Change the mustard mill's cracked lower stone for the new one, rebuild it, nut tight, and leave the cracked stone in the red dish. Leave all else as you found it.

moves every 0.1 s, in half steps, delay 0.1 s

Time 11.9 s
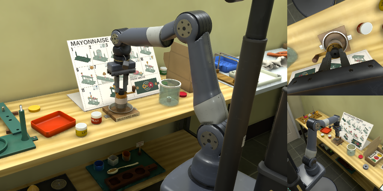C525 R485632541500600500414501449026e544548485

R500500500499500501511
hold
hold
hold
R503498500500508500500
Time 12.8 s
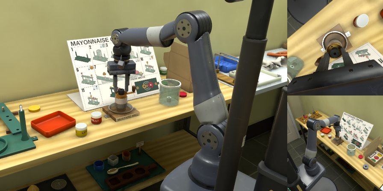C525 R485632541500600500402500479037e544548485

R503500500500610500500
R503498500500610500500
R501498499499610499500
R501500499499610499500
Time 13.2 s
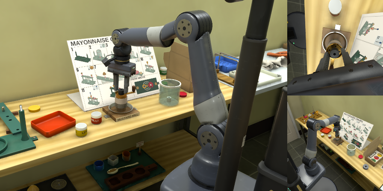C525 R485632541499600500418500558037e544548485

R500500500501608499500
R503498500501608499500
R501498499500610500500
R501498499500610500500
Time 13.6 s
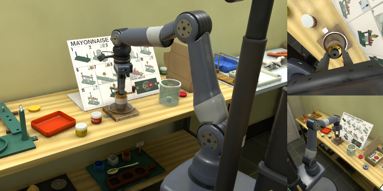C525 R485632541500600500486500599037e544548485

R500500500500610500500
R501500501500610500500
R503498500500610500500
R501498499500610500500
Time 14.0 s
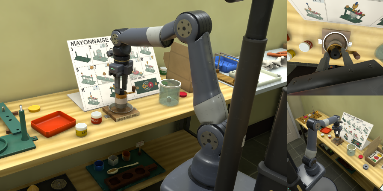C525 R485632541500600500563500577037e544548485

R501498499500610500500
R501500499500610500500
R503500500500610500500
R503498500500608500500
